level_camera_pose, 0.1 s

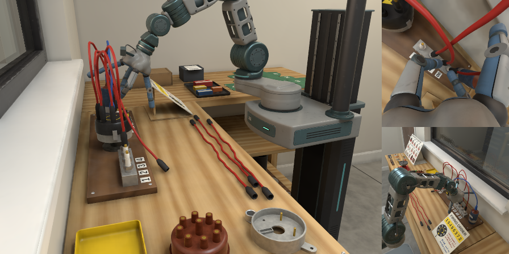R -245 289 1092, -52 84 -14, -26 0 97, 22, tips 0 -22 156, 116 0 144, 0 19 156, -116 0 145. Base. Camera 1283, -1 36 93, 100 2 0
R439572523448584486474500597022t500500500i500500500m500500500r500500500 B500500500

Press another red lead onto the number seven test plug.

R445566525462592490475500597025t500499501i507500494m500503501r492500493
